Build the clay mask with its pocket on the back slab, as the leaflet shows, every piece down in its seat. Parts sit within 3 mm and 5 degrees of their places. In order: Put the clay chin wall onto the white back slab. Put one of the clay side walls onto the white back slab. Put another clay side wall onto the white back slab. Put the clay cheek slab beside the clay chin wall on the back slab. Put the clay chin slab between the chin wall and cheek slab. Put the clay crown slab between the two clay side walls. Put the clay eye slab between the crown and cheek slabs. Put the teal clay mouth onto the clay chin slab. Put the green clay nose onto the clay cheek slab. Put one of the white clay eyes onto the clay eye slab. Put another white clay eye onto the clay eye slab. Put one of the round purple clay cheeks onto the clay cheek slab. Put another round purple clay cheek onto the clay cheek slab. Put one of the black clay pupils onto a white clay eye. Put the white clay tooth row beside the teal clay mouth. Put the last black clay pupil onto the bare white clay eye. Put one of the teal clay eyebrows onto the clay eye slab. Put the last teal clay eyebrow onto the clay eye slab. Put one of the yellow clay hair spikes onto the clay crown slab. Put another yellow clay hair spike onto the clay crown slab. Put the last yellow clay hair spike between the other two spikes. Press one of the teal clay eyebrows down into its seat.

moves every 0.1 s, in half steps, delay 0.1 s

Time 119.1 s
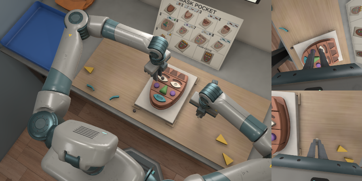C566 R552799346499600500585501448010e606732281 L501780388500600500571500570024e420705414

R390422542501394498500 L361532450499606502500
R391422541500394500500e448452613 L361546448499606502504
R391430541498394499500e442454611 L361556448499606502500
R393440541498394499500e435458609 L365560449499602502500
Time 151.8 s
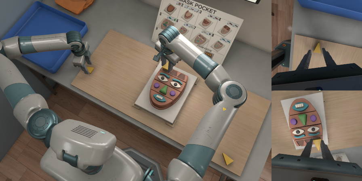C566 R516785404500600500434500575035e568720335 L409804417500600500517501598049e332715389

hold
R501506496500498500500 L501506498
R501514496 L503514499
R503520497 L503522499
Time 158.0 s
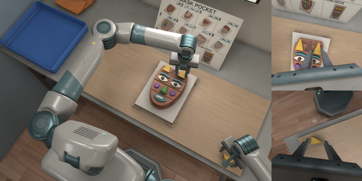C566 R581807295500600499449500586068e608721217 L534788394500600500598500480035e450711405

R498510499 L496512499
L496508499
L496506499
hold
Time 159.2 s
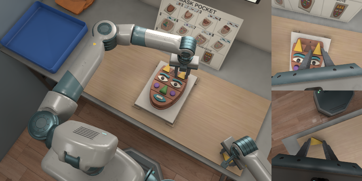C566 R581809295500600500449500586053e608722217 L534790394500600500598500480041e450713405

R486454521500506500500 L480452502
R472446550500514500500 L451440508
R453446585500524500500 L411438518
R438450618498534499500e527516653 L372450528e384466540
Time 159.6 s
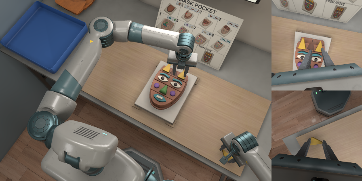C566 R579803299500600500453499588053e609721219 L530783395500600500598500480041e447709406

R427452638498538499500e521516683 L347464534
R424454647500540500500e510508690 L335474536500500500522
R422454646500540500500 L329480534
R424454647502542501500 L328480533499500502529
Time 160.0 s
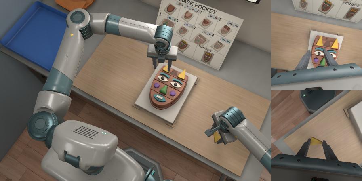C566 R568795322500600500473500596053e613723246 L506777400501600501598499480063e425704413

R424454647503542499500 L328482533
R422454646503542499500 L329484534499502502521e334494497
R421454648503540499500 L334484534
R422454646500542500500 L345484531497500501522
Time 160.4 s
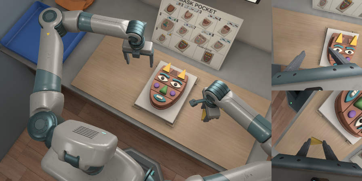C566 R556788346500600500497500600053e609723275 L479775406501600501598499480106e398703416

R424454647502542501500 L364486525
R424456647502542501500e424478647 L394490518
R424460647503540499500e416476640 L426492512
R426470646503540499500e407476635 L457494508
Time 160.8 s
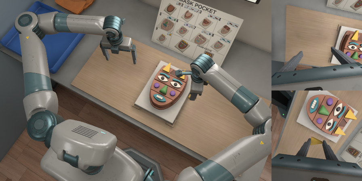C566 R543781370499600499520501598053e599721301 L458773410501600500598499480128e374703412

R427486644503540499500 L478496503
R435504632503538499500
R444522612503532499500
R459532583504524499500
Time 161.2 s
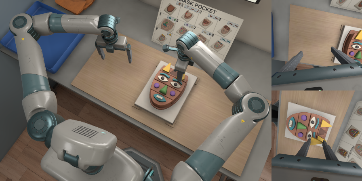C566 R532779393500600498541501591053e583718323 L454772411500600500598500480128e369703410

R475532553504516499500
R488524528
hold
hold
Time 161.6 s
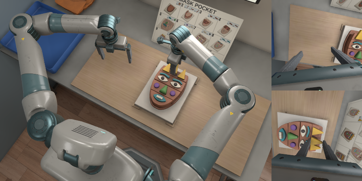C566 R527784403500600500550500587053e574720331 L454772411500600500598500480128e369703410

hold
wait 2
R501500496
R504500495 L504498495
L506498496
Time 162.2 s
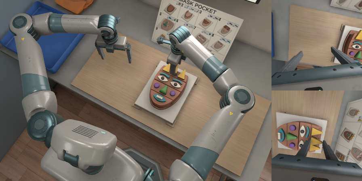C566 R527785403500600500550500587053e573721331 L454772411500600500598500480128e369703410

R504498495
hold
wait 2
R499506496
R498516493
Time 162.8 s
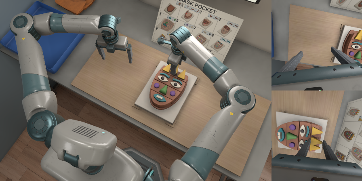C566 R527785402500600500550500587053e574721331 L454772411500600500598500480128e369703410

R498522493
R499520496
R501516498
R501514498
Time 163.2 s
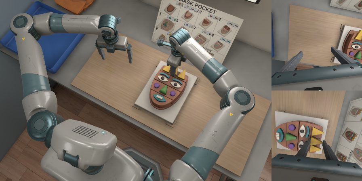C566 R527788402500600500550500587053e574722330 L454772411500600500598500480128e369703410

R499512496500500500500
R499510496
hold
hold
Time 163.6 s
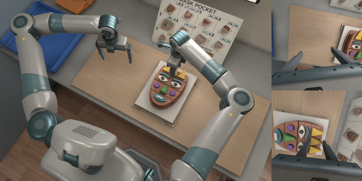C566 R527790402500600500550500587053e574724330 L454772411500600500598500480128e369703410

hold
R501500496500500500510
R501500496500500500504
R501498496
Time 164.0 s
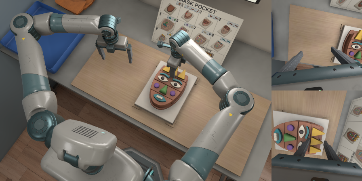C566 R527791402500600500550500587063e574724330 L454772411500600500598500480128e369703410

hold
hold
hold
hold
R501498498
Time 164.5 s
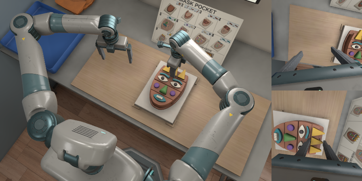C566 R527790402500600500550500587057e574724330 L454772411500600500598500480128e369703410

R501492498
R501484498
R506466489
R515444476
R537432447
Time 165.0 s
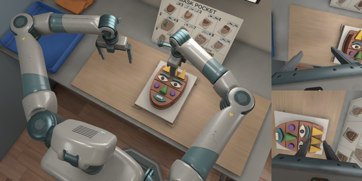C566 R527788401500600500550500587057e574723330 L454772411500600500598500480128e369703410

R562436413
R585450383
R596464368
R602476359497500501524
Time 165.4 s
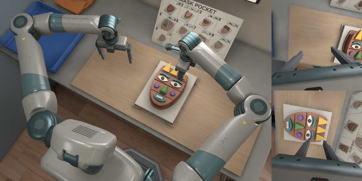C566 R537778388500600501550499587057e584718321 L454772411500600500598500480128e369703410

R603482360
R602484358497500501536
R602484358
R598486364498500499523
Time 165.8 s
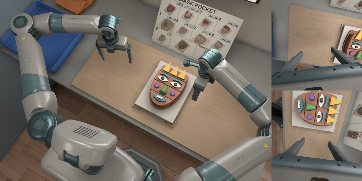C566 R554775366500600501550499587105e600717299 L454772411500600500598500480128e369703410

R590486375
R571490398
R551492425
R531494454
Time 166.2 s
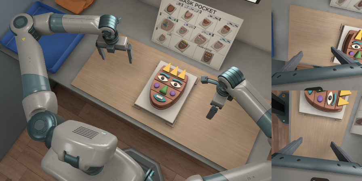C566 R568773347500600501550499587128e610716275 L455772411500600500598500480128e369703410

hold
R505498491
hold
hold
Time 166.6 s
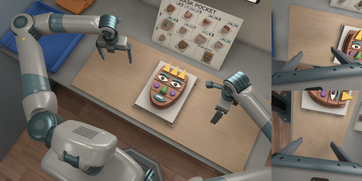C566 R571772343500600500549500587128e611716269 L455772411500600500598500480128e369703410

hold
R499498497
hold
R496498499
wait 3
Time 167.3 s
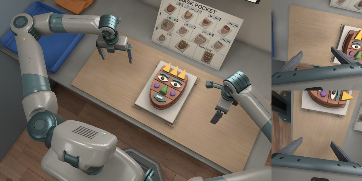C566 R571772343500600500550500587128e611716269 L455772411500600500598500480128e369703410

hold
L508500494502502501500
L522502491502504501484
L548506485500508500500
L575508479500512500469e584496521
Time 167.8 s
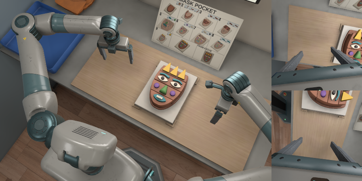C566 R571772343500600500550500587128e611716269 L456773410500600500598500479113e371703411

L607514471500518500500e614496525
L631518465500522500484
L650520459500526500500
L657522457500526500483
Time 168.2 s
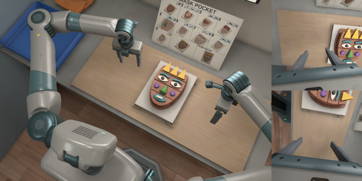C566 R571772343500600500550500587128e611716269 L474775406499600500595501469079e386703414

L659522456501526498500
L652524457501526498500e660516490
L634526462501522498500e641516483
L610526468501520498500e612516482
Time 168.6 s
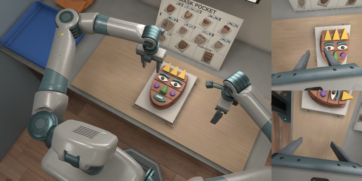C566 R571772343500600500550500587128e611716269 L499779400499600500590501455062e413705415

L580522477501514498500
L551516486
L526508492501504496500
hold
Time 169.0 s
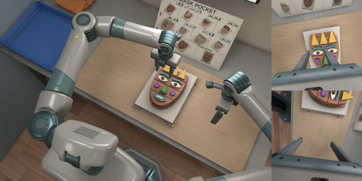C566 R571773343500600500550500587128e611716269 L513783396499600500586501449062e430707412

hold
R498498499
L498498499500500500500
hold
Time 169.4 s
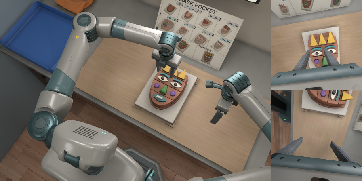C566 R571772343500600500550500587128e611716269 L514783396500600500586500448062e430708412

hold
L496512501
L495526502
L495536502
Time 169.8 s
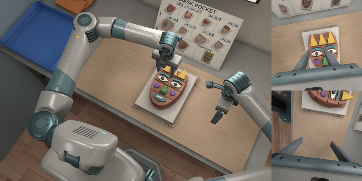C566 R571773343500600500550500587128e611716269 L514784396500600500586500448062e431708412

L497534501
L497526501
L498514499
hold
